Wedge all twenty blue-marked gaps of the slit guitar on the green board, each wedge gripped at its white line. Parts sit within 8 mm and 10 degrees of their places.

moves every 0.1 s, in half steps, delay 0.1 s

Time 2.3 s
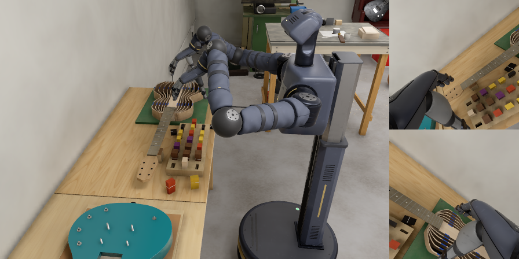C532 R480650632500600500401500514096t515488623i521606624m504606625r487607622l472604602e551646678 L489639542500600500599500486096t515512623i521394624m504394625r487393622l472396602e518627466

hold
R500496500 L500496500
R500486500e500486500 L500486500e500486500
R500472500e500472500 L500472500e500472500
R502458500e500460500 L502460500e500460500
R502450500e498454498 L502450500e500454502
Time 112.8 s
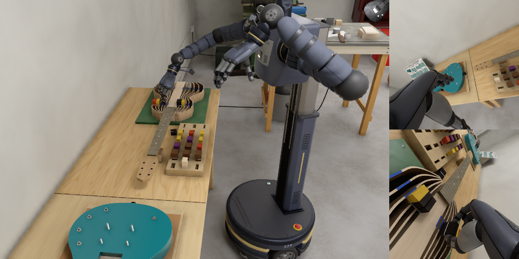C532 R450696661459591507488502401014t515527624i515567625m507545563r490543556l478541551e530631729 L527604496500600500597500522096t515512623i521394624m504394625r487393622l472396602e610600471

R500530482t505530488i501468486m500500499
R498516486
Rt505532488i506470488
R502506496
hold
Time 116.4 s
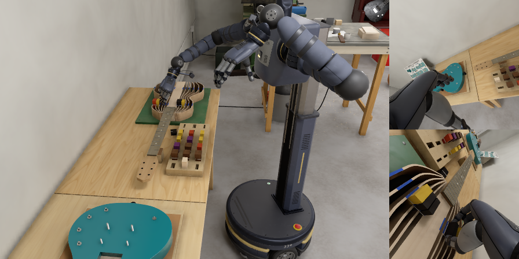C532 R450701659459591507488502401015t515525624i515566625m507545562r489543556l478541551e529632727 L527604496500600500597500522096t515512623i521394624m504394625r487393622l472396602e610600471

R500496500t500498500i500502500
R500466500t500497500i500503500
R502436496t500496500i500503500
R515424476t500492500i500508500m500499505r500499502l500500503
R533434452t500494500i500506500m500499506r500498506l500499503
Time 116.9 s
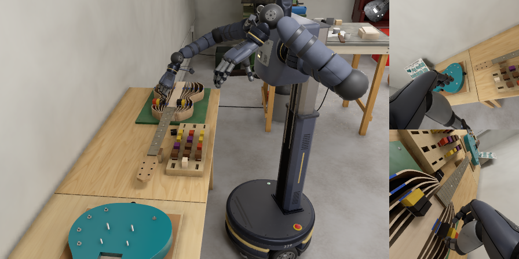C532 R450692659459591507487502401022t515521624i515571625m507545563r489543556l478541551e529630728 L527604496500600500597500522096t515512623i521394624m504394625r487393622l472396602e610600471

R546462426t500497500m500500506r500499505l501498506
R554492411m500500506
R560506405498500500500m500500505r500500502l500500503
R562508405t500505500i500496500m500499505r501499504l500499503
R562508405t501506500i501496500m500500502
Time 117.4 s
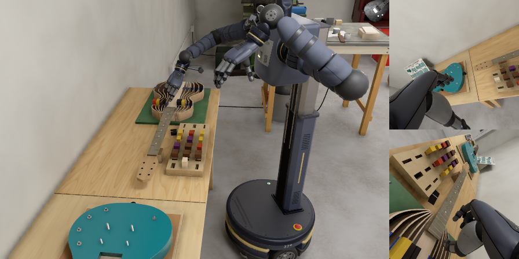C532 R464686638459591506487501401028t515517624i515576625m507544572r490541563l478540557e527632726 L527604496500600500597500522096t515512623i521394624m504394625r487393622l472396602e610600471

R562508405t501515498i502486498m500500499r500500501l501500500
R562508405t500503500i500497500m499500500r500500501l501500500
R562508405t501512497i501488497m500500499r500500499l501501499
R560508405500498502500t500494501i499506501m500500502r500499501l500500501e476554430
R560508405e477552422
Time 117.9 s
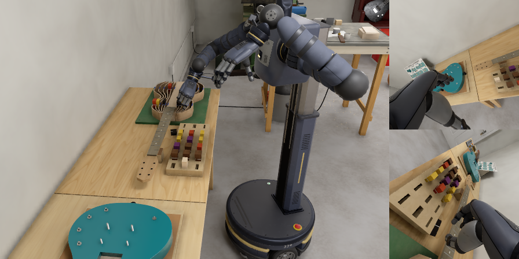C532 R480688612459591506487501401009t516529623i516564624m506544573r490541565l479539559e521646712 L527604496500600500597500522096t515512623i521394624m504394625r487393622l472396602e610600471

R562508405498500500500r500500501
R562508405498500500500
R562514405
R556522411
R543536433
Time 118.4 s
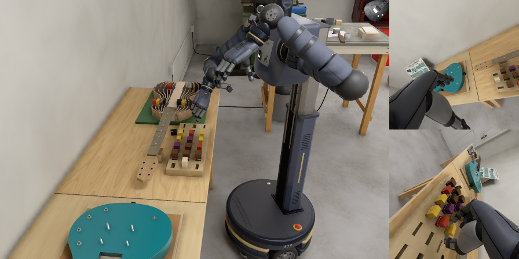C532 R497691587458591505488500401021t515522624i515572625m507544575r490540566l479539559e518660689 L527604496500600500597500522096t515512623i521394624m504394625r487393622l472396602e610600471

R528546459
R512534483
hold
R500502502
hold
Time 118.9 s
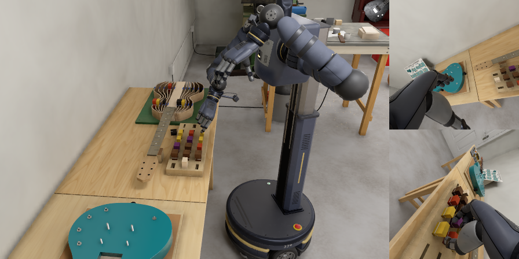C532 R502699579458591505488500401021t515521624i515572625m507544575r490540566l479539559e521667679 L527604496500600500597500522096t515512623i521394624m504394625r487393622l472396602e610600471

R500502500
R500514500
R498528500
R498534502
R500530502
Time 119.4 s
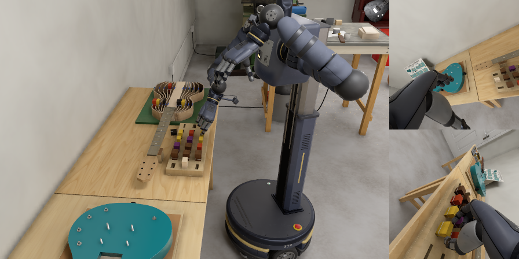C532 R501703579458591505488500401021t515521624i515572625m507544575r490540566l479539559e522667679 L527604496500600500597500522096t515512623i521394624m504394625r487393622l472396602e610600471

R500518500
hold
hold
Rt500505500i500496500
Rt499506500i500490500
